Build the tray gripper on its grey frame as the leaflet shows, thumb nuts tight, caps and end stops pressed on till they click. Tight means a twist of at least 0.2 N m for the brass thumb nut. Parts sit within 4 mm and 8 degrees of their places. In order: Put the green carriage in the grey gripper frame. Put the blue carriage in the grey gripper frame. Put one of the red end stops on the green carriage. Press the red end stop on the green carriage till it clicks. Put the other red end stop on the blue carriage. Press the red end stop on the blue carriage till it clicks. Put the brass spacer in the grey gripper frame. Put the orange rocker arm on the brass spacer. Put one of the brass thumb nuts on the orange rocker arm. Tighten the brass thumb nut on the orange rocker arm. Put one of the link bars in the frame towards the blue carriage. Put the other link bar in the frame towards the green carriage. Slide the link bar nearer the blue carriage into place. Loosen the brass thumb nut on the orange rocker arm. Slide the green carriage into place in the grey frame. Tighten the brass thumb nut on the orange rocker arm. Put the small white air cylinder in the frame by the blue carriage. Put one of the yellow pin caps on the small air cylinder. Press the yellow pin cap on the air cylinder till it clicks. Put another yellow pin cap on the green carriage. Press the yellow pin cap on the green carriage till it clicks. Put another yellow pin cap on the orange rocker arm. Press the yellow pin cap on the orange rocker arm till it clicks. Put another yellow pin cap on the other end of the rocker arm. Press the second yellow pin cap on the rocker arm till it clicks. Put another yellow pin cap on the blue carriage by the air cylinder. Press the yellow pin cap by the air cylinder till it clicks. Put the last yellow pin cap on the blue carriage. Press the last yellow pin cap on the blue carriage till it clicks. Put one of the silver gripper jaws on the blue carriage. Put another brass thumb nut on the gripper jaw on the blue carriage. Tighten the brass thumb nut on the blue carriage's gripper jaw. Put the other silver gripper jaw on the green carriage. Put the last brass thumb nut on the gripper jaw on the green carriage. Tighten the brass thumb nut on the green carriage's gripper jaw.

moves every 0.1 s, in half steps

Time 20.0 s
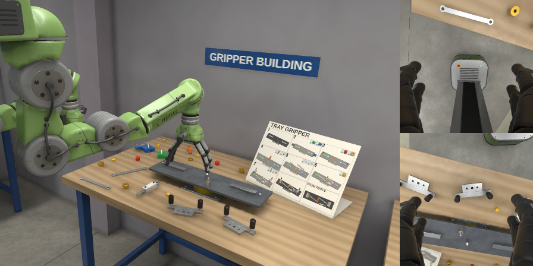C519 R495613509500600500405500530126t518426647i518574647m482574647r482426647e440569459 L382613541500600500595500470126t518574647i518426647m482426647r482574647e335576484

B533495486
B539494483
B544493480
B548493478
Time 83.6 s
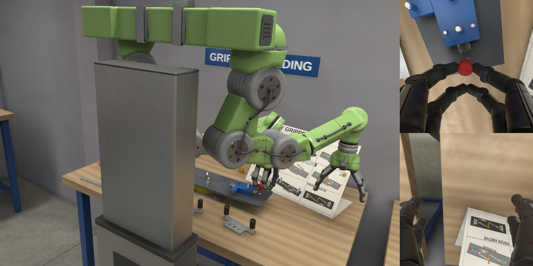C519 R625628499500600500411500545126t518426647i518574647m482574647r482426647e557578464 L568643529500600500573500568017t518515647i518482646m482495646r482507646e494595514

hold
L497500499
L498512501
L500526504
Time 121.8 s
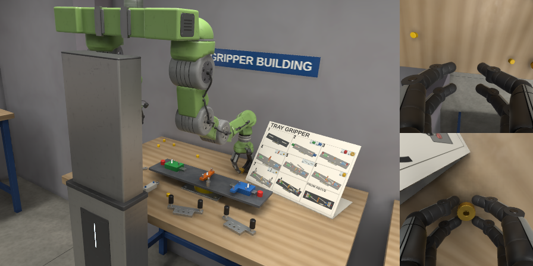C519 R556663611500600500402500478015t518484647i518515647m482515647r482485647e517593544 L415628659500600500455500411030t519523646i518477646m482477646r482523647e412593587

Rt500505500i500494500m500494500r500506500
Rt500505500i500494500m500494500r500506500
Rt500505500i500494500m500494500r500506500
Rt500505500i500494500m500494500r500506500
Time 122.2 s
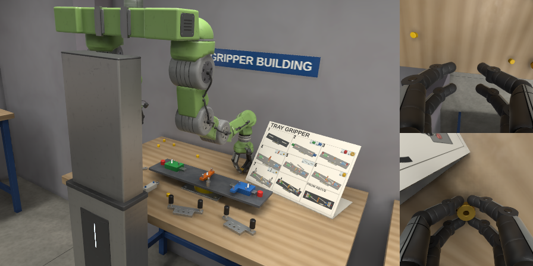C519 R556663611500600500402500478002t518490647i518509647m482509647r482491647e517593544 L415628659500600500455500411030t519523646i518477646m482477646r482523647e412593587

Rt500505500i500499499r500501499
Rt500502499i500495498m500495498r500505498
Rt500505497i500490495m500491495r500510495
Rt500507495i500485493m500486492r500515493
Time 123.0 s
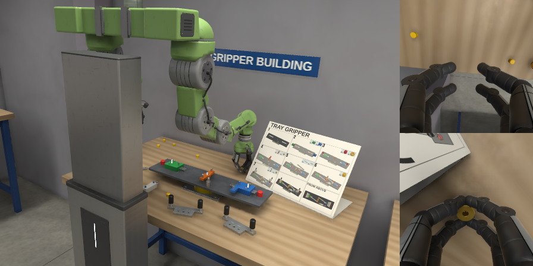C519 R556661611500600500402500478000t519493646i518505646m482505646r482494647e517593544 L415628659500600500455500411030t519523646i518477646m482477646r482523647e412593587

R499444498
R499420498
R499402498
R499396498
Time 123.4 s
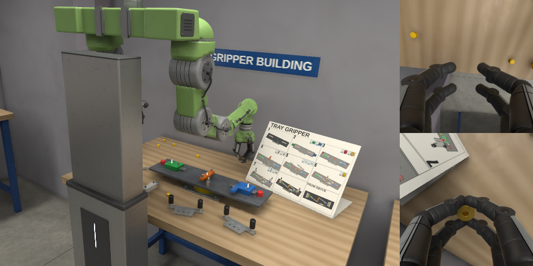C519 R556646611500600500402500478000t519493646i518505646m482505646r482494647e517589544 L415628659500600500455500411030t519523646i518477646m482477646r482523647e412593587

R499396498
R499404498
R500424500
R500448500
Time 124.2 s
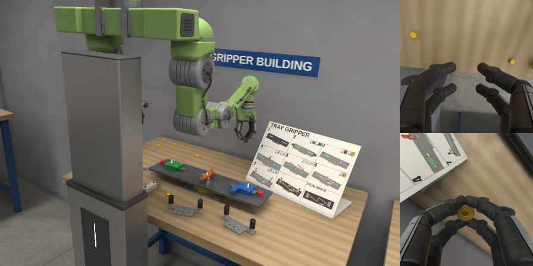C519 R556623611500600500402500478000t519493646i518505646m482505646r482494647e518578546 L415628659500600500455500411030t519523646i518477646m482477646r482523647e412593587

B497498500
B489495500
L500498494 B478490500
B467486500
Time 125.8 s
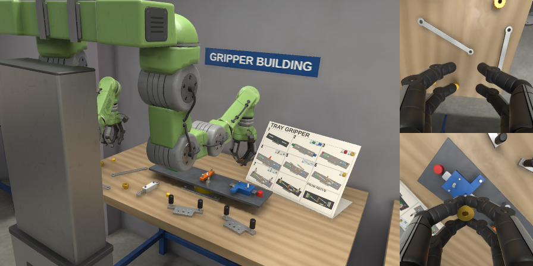C519 R545623543500600500402500478000t519493646i518505646m482505646r482494647e508578480 L404628591500600501455501411030t519523646i518477646m482477646r482523647e402594521

hold
hold
hold
hold
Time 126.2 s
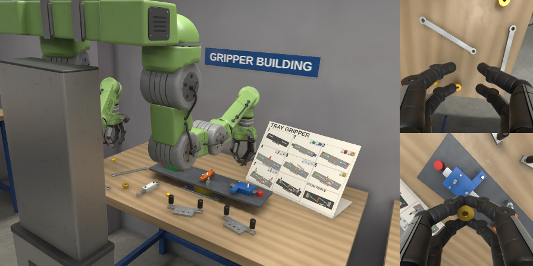C519 R546624546500600499402500478000t519493646i518505646m482505646r482494647e508578480 L405629594500600500455500411030t519523646i518477646m482477646r482523647e402594521

hold
hold
hold
hold
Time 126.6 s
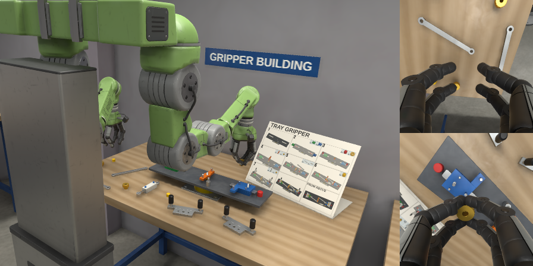C519 R545623544500600500402500478000t519493646i518505646m482505646r482494647e508578480 L404628592500600500455500411030t519523646i518477646m482477646r482523647e402594520

R493500505500484500500
R485498506500466500500
R478498509500450500500
R473496514502440499500
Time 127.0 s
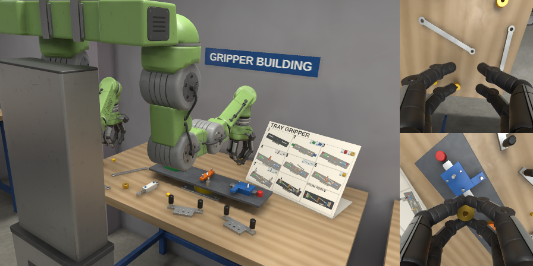C519 R542623547500600500412500452000t519493646i518505646m482505646r482494647e507577480 L405628593500600500455500411030t519523646i518477646m482477646r482523647e402594521

R471496514502436499500
R472498516500434500500
R473498518500434500500
R475498517500434500500
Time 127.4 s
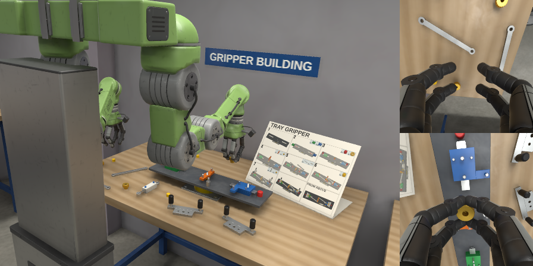C519 R536623551500600500446500416000t519493646i518505646m482505646r482494647e504575482 L405628593500600500455500411030t519523646i518477646m482477646r482523647e402594521

R473500514501436502500
R471500514503436501500
R471500514502434499500
R471500514500434500500
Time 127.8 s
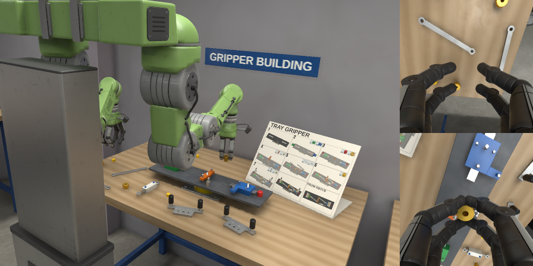C519 R530624555500600500492500400000t519493646i518505646m482505646r482494647e502573483 L405628592500600500455500411030t519523646i518477646m482477646r482523647e402594520

R474500515500436500500
R474500515502436499500
R474502515503434501500
R472504516501434502500
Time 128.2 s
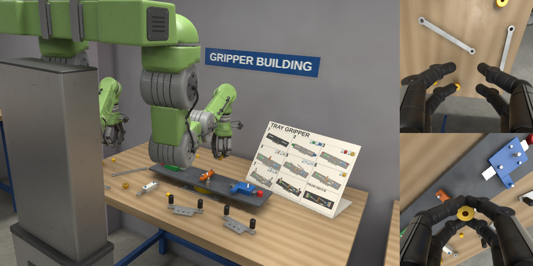C519 R524624559500600500540500409000t519493646i518505646m482505646r482494647e500571485 L405628593500600500455500411030t519523646i518477646m482477646r482523647e402594521

R473506514500434500500
R473506514502434499500
R473508514501436502500
R476508515500436500500
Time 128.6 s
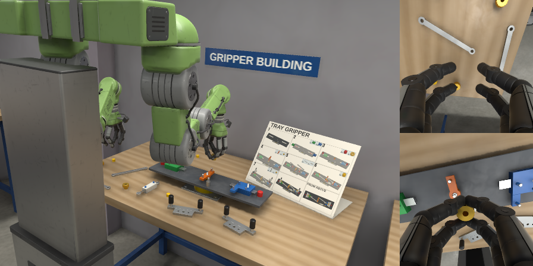C519 R518626562500600499579500438000t519493646i518505646m482505646r482494647e498569488 L404628592500600500455500411030t519523646i518477646m482477646r482523647e402594520

R478512514502434499500
R479516511503434501500
R481520510501434502500e494506511
R483522507500436500500e496516510
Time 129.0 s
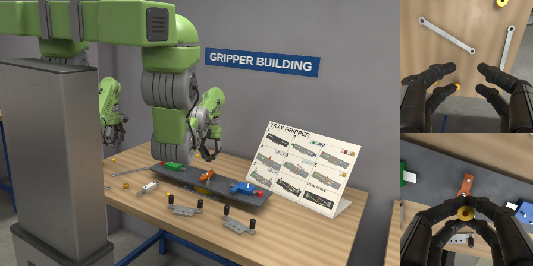C519 R514630566500600500599500483000t519493646i518505646m482505646r482494647e496569490 L404628593500600500455500411030t519523646i518477646m482477646r482523647e402594521

R491526504502438499500e496520506 Le501498502
R496526502503442501500
R499526498501458502500
R500524496500478500500
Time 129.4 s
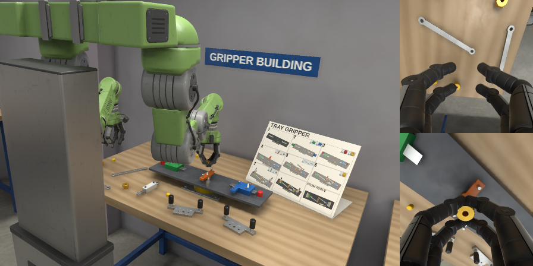C519 R513637566500600500598500520000t519493646i518505646m482505646r482494647e496572491 L404628592500600500454500411030t519523646i518477646m482477646r482523647e402593520

R500514496502492499500
hold
hold
R500498496500500500500
R501500497
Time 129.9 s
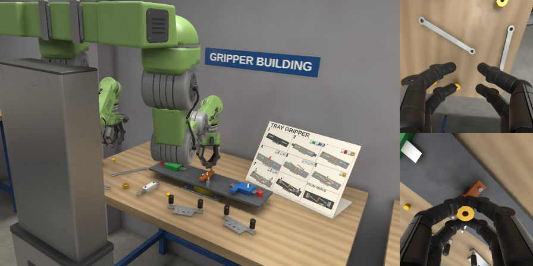C519 R513638566500600500598500522000t519493646i518505646m482505646r482494647e496573491 L404628593500600500455500411030t519523646i518477646m482477646r482523647e402593520

R501510497
R501520497500498500500
R501520497
R501514497500500500500
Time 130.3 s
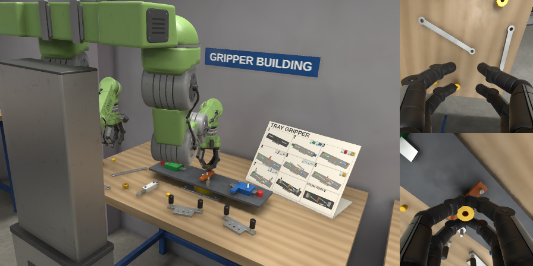C519 R513641566500600500597500523000t519493646i518505646m482505646r482494647e496574491 L404628593500600500455500411030t519523646i518477646m482477646r482523647e402593520

R500510496
R500510496
hold
hold
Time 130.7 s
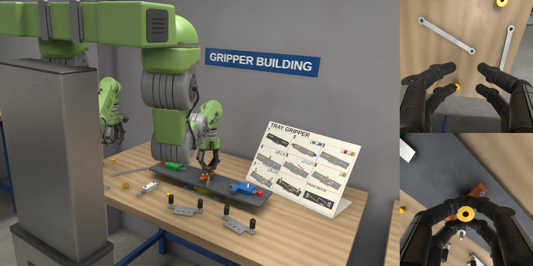C519 R513643567500600500597500523000t519493646i518505646m482505646r482494646e496575491 L404628592500600500455500411030t519523646i518477646m482477646r482523647e402593520

R500506496
L501498497
R500506496500506500500t499510495i500485492m500485492r500516492
R500506494500544500500t499512494i500482490m500481490r500519490
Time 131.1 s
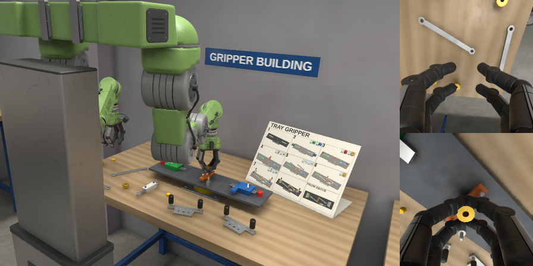C519 R513643567500600500598500521000t519493646i518504646m482505646r482494646e496575491 L404628592500600500455500411030t519523646i518477646m482477646r482523647e402593520

R500504494500582500500i500481490r500520490
R500504496498602501500
R501500497500606500500t500512494
R501498497500606500500
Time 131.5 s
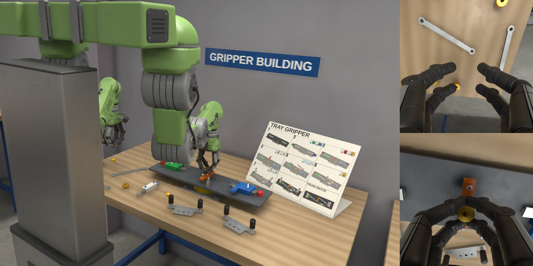C519 R513644566500600500589500454000t519493646i518504646m482505646r482494646e496578491 L405628592500600500455500411030t519523646i518477646m482477646r482523647e402593520

R499498498500606500500
R500498500500604500500
R501498497499604498500
R501498497499606498500
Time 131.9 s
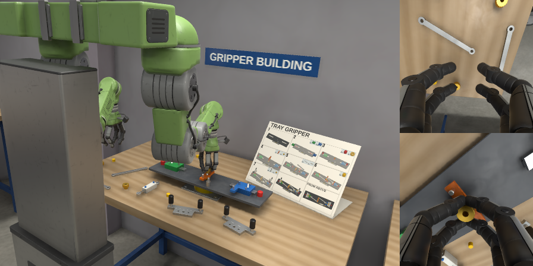C519 R513644566500600499531499405000t519493646i518504646m482505646r482494646e496581491 L404628592500600500455500411030t519523646i518477646m482477646r482523647e402593520

R499498498502606499500
R500498500502604499500
R501498497500606500500
R501498497500606500500e502500506
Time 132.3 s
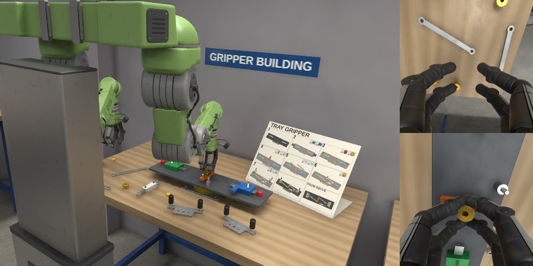C519 R513644566500600500454500411000t519493646i518504646m482505646r482495646e496585491 L404628592500600500455500411030t519523646i518477646m482477646r482523647e402593520

R499498498500604500500
R499498498500604500500
R499500498500606500500
R502500499500606500500
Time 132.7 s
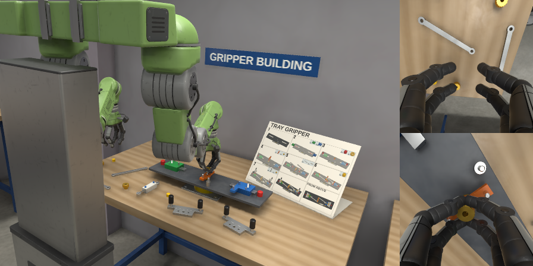C519 R513644566500600500405500470000t519493646i518504646m482505646r482494646e496586491 L404628592500600500455500411030t519523646i518477646m482477646r482523647e402593520

R502498499500604500500
R502498499500604500500
R500498500500606500500
R502498499500606500500
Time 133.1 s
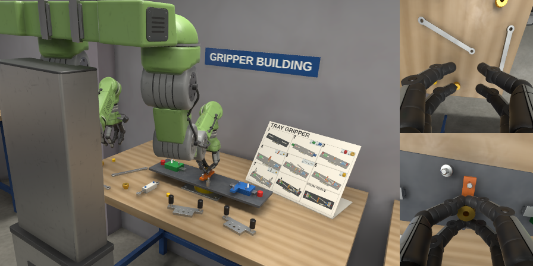C519 R513644566500600500411500546000t519493646i518504646m482503645r482496646e496589491 L404628592500600500455500411030t519523646i518477646m482477646r482523647e402593520

R502498499500606500500
R502498499500604500500
R502498499499604498500
R501498497499604498500
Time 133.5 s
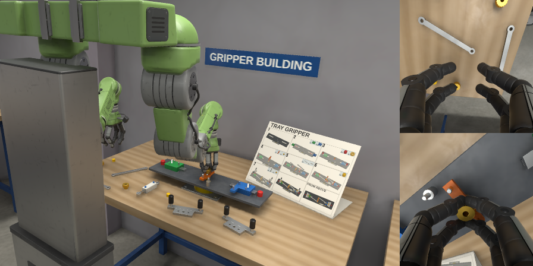C519 R513644566500600499470501595000t519493646i518504646m482502645r482495646e496590492 L404628592500600500455500411030t519523646i518477646m482477646r482523647e402593520

R501498497500606500500
R501498497502606499500
R501498497502606499500
R501498497500604500500
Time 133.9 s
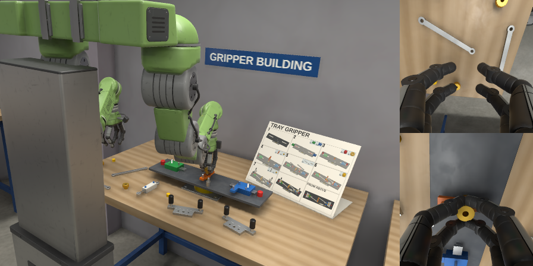C519 R513644566500600500546500589000t519493646i518504646m482502645r482495647e496593492 L404628592500600500455500411030t519523646i518477646m482477646r482523647e402593520

R501498497500598500500
R499498498500562500500
hold
hold
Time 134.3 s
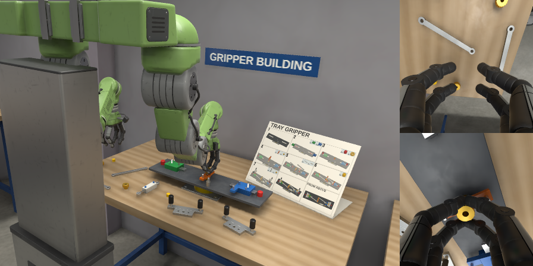C519 R513644566500600499582500558000t519493646i518504646m482501645r482495646e496593492 L404628592500600500455500411030t519523646i518477646m482477646r482523647e402593520

hold
Rt499510495i500484492m500487493r500517491
Rt499502498i500495496m500498498r500506496
Rt500493500i500508500m500511501r500493499
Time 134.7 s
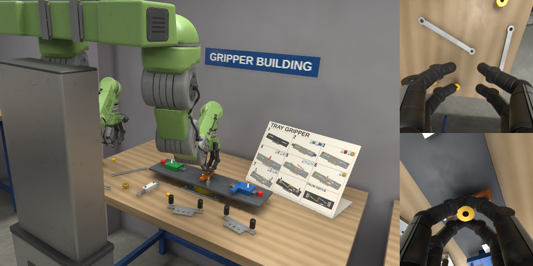C519 R513644566500600500582500558000t519492646i518504646m482502644r482495646e496593492 L404628592500600500455500411030t519523646i518477646m482477646r482523647e402593520

Rt500490501i500513501m500515502r500488501
Ri500513502m500517503r500486502
R501500497i500510501m500512502r500488501
Ri500503500m500504500r500494500
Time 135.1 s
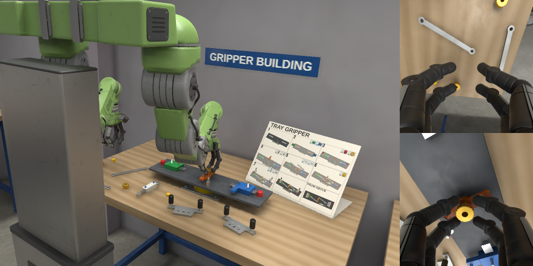C519 R513644566500600500581500558019t519483647i518518647m482519647r482481647e496593492 L404628593500600500455500411030t519523646i518477646m482477646r482523647e402593520

Rm500499500r500499500
R500496496500478500500i500499500r500502500
R500494496500436500500r500503500
R501494497500406500500
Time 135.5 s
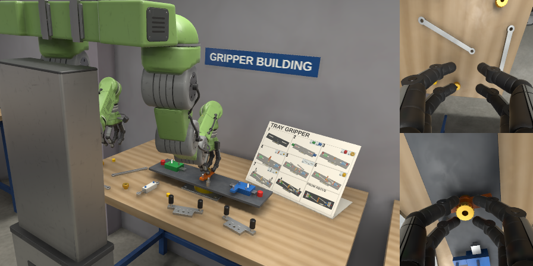C519 R513643566500600499560500580018t519483647i518517647m482517647r482482647e496593492 L404628592500600500455500411030t519523646i518477646m482477646r482523647e402593520

R499496498500396500500
R499496498501396502500
R500498496501396502500
R503496497500396500500
